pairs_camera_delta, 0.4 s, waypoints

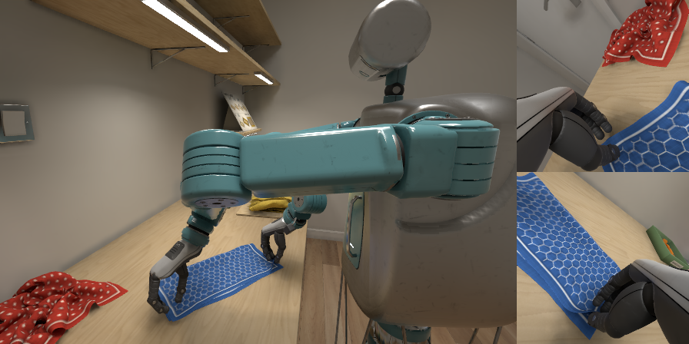R 45 252 753, 1 98 20, -72 -13 68, 9, tips 15 35 124, 21 61 125, 4 59 125. L -197 290 575, 1 99 16, 70 -12 71, 20, tips 15 -30 124, 21 -64 125, 4 -64 125. Base. Camera 1220, 1 -98 -22

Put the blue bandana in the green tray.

R: position x=+5 y=-7 z=-6 grip=+13 thumb thumb_x=+0 thumb_y=-8 thumb_z=+0 index index_x=+0 index_y=+5 index_z=+0 middle middle_x=+0 middle_y=+8 middle_z=+0 | L: position x=-4 y=-7 z=-6 grip=+11 thumb thumb_x=+0 thumb_y=+7 thumb_z=+0 index index_x=+0 index_y=-7 index_z=+0 middle middle_x=+0 middle_y=-8 middle_z=+0
